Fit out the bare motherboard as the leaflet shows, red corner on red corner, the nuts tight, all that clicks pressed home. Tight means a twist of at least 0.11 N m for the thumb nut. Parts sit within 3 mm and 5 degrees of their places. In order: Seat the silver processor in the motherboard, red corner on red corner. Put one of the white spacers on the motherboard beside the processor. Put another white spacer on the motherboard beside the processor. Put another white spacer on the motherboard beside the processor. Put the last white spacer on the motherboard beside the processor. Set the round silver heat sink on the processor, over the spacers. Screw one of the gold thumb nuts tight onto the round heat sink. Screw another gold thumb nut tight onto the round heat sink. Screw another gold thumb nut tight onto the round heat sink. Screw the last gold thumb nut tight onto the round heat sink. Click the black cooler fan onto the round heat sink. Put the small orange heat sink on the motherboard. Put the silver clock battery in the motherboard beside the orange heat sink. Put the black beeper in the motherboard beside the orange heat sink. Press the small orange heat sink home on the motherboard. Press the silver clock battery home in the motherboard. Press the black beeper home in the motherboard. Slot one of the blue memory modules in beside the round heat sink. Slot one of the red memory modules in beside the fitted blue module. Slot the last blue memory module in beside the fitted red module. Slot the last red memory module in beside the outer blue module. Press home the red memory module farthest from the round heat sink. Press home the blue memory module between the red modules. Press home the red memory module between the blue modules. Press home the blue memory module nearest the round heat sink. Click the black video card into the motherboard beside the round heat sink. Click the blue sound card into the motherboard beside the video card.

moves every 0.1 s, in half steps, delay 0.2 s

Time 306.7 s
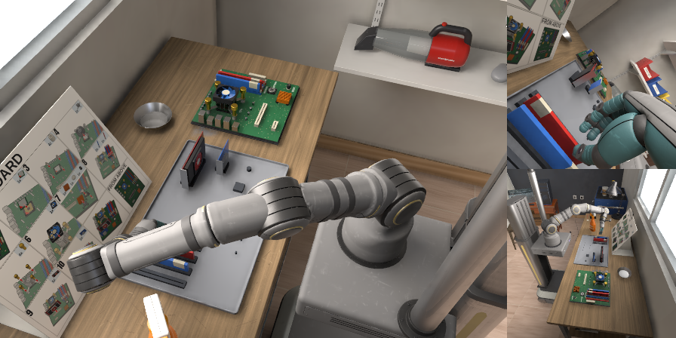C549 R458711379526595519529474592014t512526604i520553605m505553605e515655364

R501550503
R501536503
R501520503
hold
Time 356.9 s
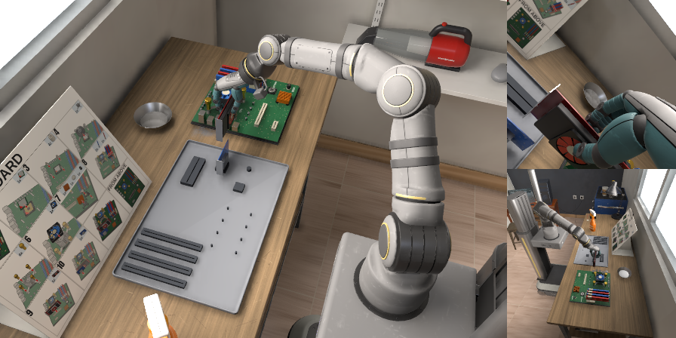C549 R493698472500600500405500530014t513527605i520553605m506553606e572634412

R584542597
R563552570
R541552545
R521540524
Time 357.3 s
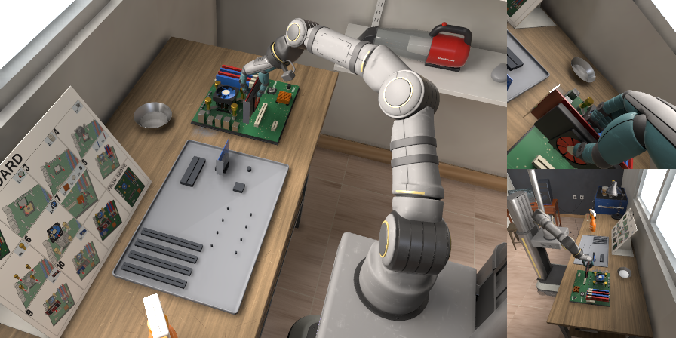C549 R508701490500600500405500530014t513527605i520553605m506553606e576644420

hold
hold
R500502500
hold
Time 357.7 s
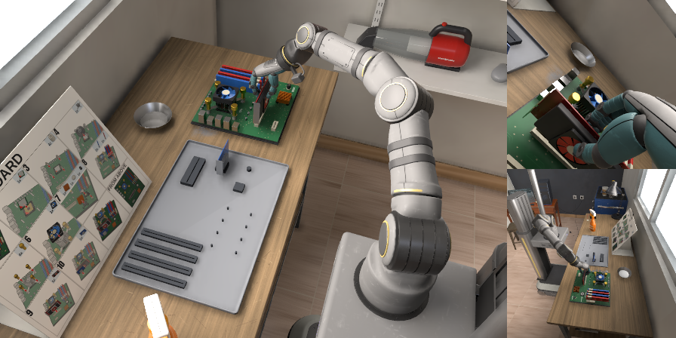C549 R513708496500600500405500530014t513527605i520553605m506553606e576650423

hold
R501500498504498500500
R501500498507498500500
R501500498
hold
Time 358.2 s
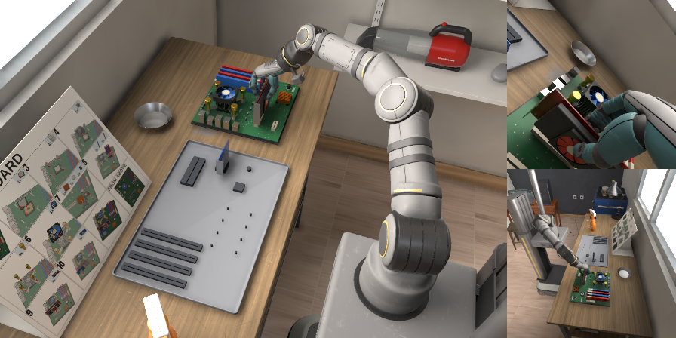C549 R514708496500600500405500530014t513527605i520553605m506553606e576650423

R498498499503498499500
hold
hold
R500498500500500500500
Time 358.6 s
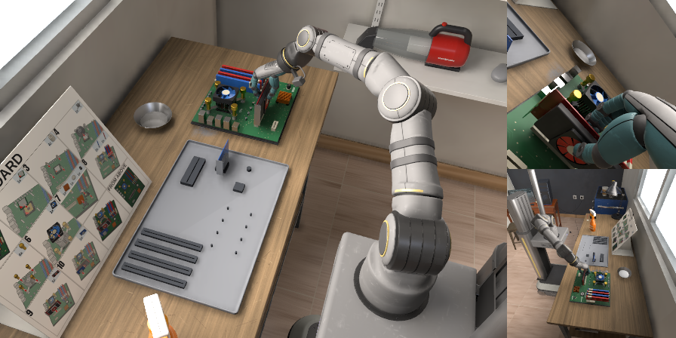C549 R514709496500600503404499529014t513527605i520553605m506553606e577649422

hold
R500500500
hold
R498502499
R498504499
R498508499
R498510499
